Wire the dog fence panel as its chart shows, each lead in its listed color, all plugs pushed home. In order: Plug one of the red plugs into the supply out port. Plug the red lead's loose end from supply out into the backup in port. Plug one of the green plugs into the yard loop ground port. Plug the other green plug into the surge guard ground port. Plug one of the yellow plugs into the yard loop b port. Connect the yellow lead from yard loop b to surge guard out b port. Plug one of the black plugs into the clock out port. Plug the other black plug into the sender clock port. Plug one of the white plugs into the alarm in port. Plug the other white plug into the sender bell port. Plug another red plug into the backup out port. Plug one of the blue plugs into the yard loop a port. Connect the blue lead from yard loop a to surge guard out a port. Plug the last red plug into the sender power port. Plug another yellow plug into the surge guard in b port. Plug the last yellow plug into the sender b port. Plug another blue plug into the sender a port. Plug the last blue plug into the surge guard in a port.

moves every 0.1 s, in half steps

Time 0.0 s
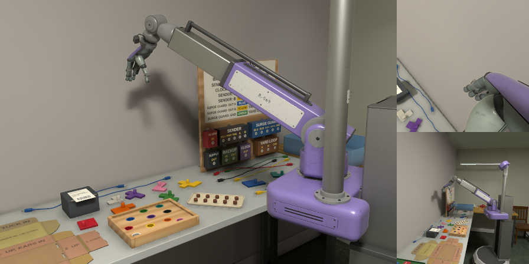C513 R439526611500600500424500565093t515490622i521603619m504605623r487605619l472601598e482489585

R504498500
Rm500499500
Ri498500500m500485501r500493502l500498501
Ri496500500m500461494r500464501l501481507
Ri495500500m501443477r501442485l504457503
Rm502450466r503440464l509440482
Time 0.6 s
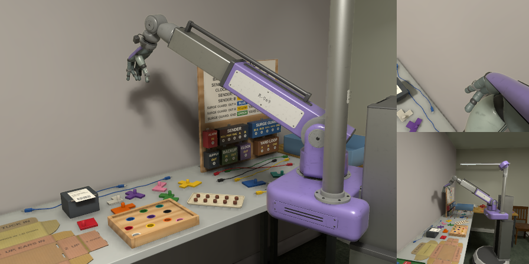C513 R439526611500600500424500565074t515490622i517603619m505554610r487556614l474569605e482489585

Rm502472471r504463462l509453467
Rr503485473
Rm501497494r501497492l502495488
Rm500499498r500499494l502498494
R514508508499502502500t500504500i500497501
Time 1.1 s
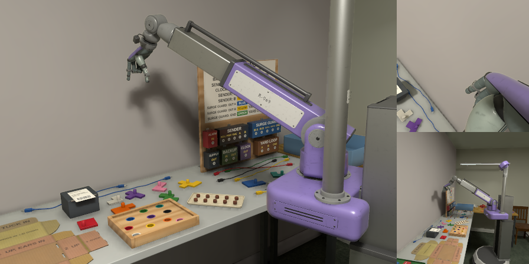C513 R439527611500600500424500565065t515490622i516603619m506536587r491531580l481533572e482489585

R529524522496504502500t500508500i499494502
R548544536494508506500t500510500i499491503r500500499
R563560547491510507500t500510500i500490503
R571572552490512508500t500510500i500490502
R572576555489514510500t500511500i500490502
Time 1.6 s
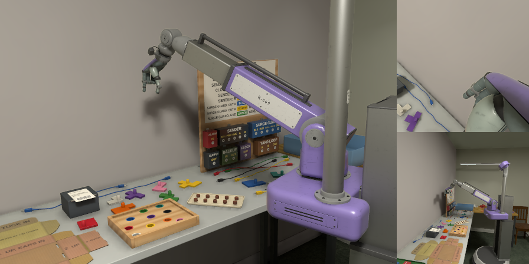C513 R452540621494600494429500570043t515505622i515589622m506536587r491531578l482532571e494500593

R573578553489514510500t500510500i500489501
R571578552492514509500t500507500i500489501
R571580552492514509500t500506500i500489500
R571580552491514511500t500505500i500490500
R571582552491514511500t500505500
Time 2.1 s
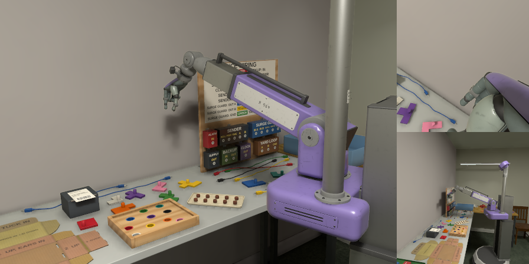C513 R469561634484598487438501578023t515517622i515572623m506536587r491531578l482532571e512519603

R570582551492514509500t500506500i500494500
R568582550492514509500t500507500
R568582550492514509500t500508500
R568582550491514511500t500503499i500494499m500500499r500500499
R566582549493514512500t501511496i502486497m500499496r500499496l501500497
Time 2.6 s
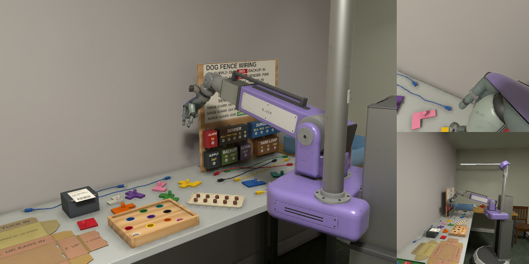C513 R485582647473595482448502585010t515526622i516564622m506536586r491531578l482532570e529538613

R567584547494516510500t500502500i500501500m500499500r500500499l500501500
R569584548494516510500t500505499i500498500m500499500r500500499l501500500
R569584548494514510500t501510497i501492498m500499497r500499497l501500498
R566584549495514513500t501517494i502483495m500498496r500499496l502499496
R566584549496514511500t499495502i499509501m500501502r500500501l500501502
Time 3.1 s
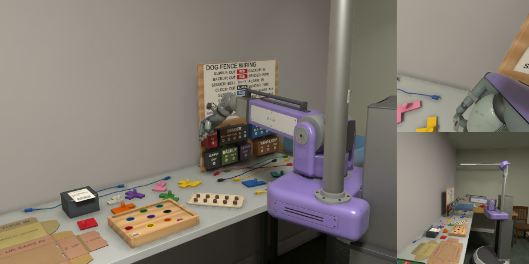C513 R501604659461590480458502591000t516540618i517552620m506534583r491530575l482531566e545558621

R569584548496514511500r500501503l500501502
R569584548496514511500
R567582547495514513500t500495501l500500502
R564578548496514511500
R560572543497512510500
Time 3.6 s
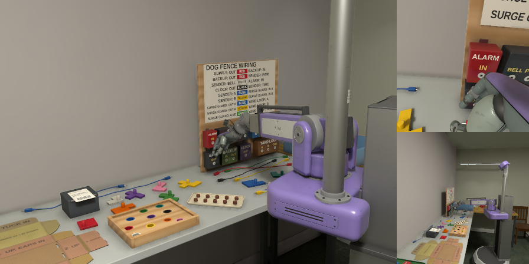C513 R517624671449584481469502595009t515528622i515568623m506536587r491531578l482532570e561578630

R552558538497510505500
R541544529498506503500
R526526518
hold
hold
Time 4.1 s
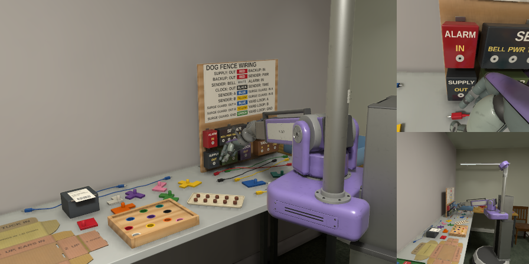C513 R525632676446583482472503596009t515528622i515568623m506536587r491531578l481532570e568587636

R501498498
hold
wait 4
R489520510
R480542521
R473562530
